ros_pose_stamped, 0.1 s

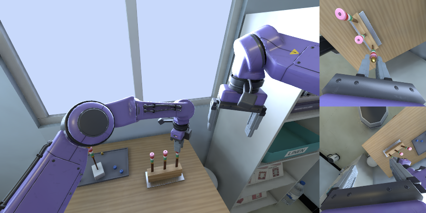R 478 -101 448, 0 0 -100, 0 100 0, 94. L 587 42 215, 0 -1 -100, 96 -29 0, 22. Base. Camera 137 22 699, 83 21 -51, 24 -97 0
right_pose: {position: {x: 0.4782, y: -0.1007, z: 0.4485}, orientation: {x: 0.002, y: 1.000, z: 0.001, w: 0.000}}
right_gripper: {position: 0.0940}
left_pose: {position: {x: 0.5870, y: 0.0419, z: 0.2150}, orientation: {x: 0.802, y: 0.597, z: -0.002, w: 0.003}}
left_gripper: {position: 0.0217}
base: {forward: 0.0000, left: 0.0000, turn_left: 0.000}

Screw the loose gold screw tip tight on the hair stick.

right_pose: {position: {x: 0.4783, y: -0.1004, z: 0.4485}, orientation: {x: 0.002, y: 1.000, z: 0.001, w: 0.000}}
left_pose: {position: {x: 0.5873, y: 0.0420, z: 0.2148}, orientation: {x: 0.564, y: 0.826, z: -0.002, w: 0.001}}
